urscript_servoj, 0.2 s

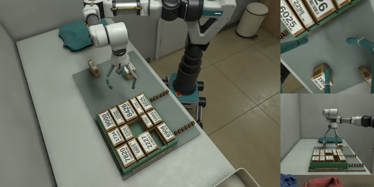R joints 81 88 -59 112 -87 103 -40, 413 -422 125, 1 -2 -100, -43 -90 1, 109, tips 0 -61 199, 52 31 200, -52 31 200. Torso joints 245. Base. Camera 998 -275 875, -57 -6 -82, -9 100 -1
servoj([1.4210, 1.5301, -1.0362, 1.9498, -1.5138, 1.8046, -0.7034])
rq_move(96)
set_thumb([0.000, -0.061, 0.199])
set_index([0.052, 0.031, 0.200])
set_middle([-0.052, 0.031, 0.200])
set_torso([0.245])
set_base([0.000, 0.000, 0.0000])

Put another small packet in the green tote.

servoj([1.4406, 1.7747, -1.0972, 2.1419, -1.4212, 1.7236, -1.3881])
set_thumb([0.000, -0.062, 0.199])
set_middle([-0.053, 0.031, 0.200])
set_torso([0.244])
set_base([0.000, 0.000, 0.0004])
